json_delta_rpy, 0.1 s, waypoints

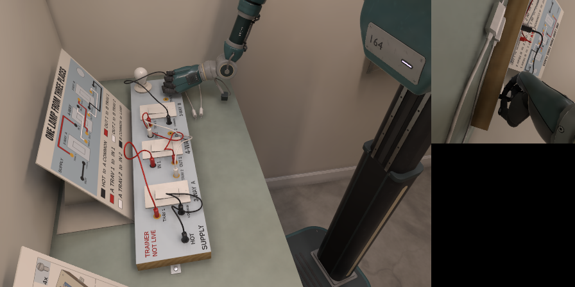R 372 -580 47, 50 -77 -39, 85 52 8, 0, tips 15 37 105, 18 57 109, 6 45 62, -10 43 56, -22 42 51. Base. Camera 609 394 787, -28 -63 -72, -92 39 1

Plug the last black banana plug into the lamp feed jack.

{"arm": {"position": {"x": 0.0, "y": 1.3, "z": 1.6}, "rotation": {"roll": 0.3, "pitch": 0.8, "yaw": 0.2}, "grip": 0.01, "thumb": {"thumb_x": 5.0, "thumb_y": 15.5, "thumb_z": -9.0}, "index": {"index_x": 4.5, "index_y": -19.0, "index_z": -13.0}, "middle": {"middle_x": 0.0, "middle_y": -0.4, "middle_z": 0.5}, "ring": {"ring_x": -0.5, "ring_y": -0.5, "ring_z": 0.3}, "little": {"little_x": 0.3, "little_y": 0.1, "little_z": -0.2}}, "base": {"forward": -0.1, "left": 0.0, "turn_left": 0.0}}
